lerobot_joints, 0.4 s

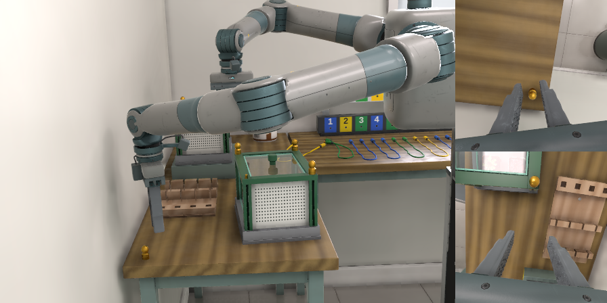R joints 105 31 -106 108 -80 79 -24, 572 -123 236, 0 0 -100, 99 13 0, 60. L joints 80 38 -92 73 -94 81 -122, 709 307 86, -3 -1 -100, -39 92 0, 31. Torso joints 784. Base. Camera 334 1522 586, 15 -96 -25, -99 -14 -5
{"right_j1.pos": 104.9, "right_j2.pos": 30.9, "right_j3.pos": -105.8, "right_j4.pos": 107.6, "right_j5.pos": -80.2, "right_j6.pos": 78.7, "right_j7.pos": -23.6, "right_grip.pos": 47, "left_j1.pos": 80.5, "left_j2.pos": 38.1, "left_j3.pos": -92.0, "left_j4.pos": 73.3, "left_j5.pos": -93.7, "left_j6.pos": 80.9, "left_j7.pos": -121.7, "left_grip.pos": 24, "t1.pos": 784.5, "forward.pos": 0.0, "left.pos": 0.0, "turn_left.pos": 0.0}

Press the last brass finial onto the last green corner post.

{"right_j1.pos": 105.0, "right_j2.pos": 30.9, "right_j3.pos": -105.8, "right_j4.pos": 107.6, "right_j5.pos": -80.1, "right_j6.pos": 78.7, "right_j7.pos": -23.5, "right_grip.pos": 47, "left_j1.pos": 78.2, "left_j2.pos": 34.4, "left_j3.pos": -92.1, "left_j4.pos": 63.9, "left_j5.pos": -95.5, "left_j6.pos": 77.1, "left_j7.pos": -127.0, "left_grip.pos": 24, "t1.pos": 784.5, "forward.pos": 0.0, "left.pos": 0.1, "turn_left.pos": 0.0}
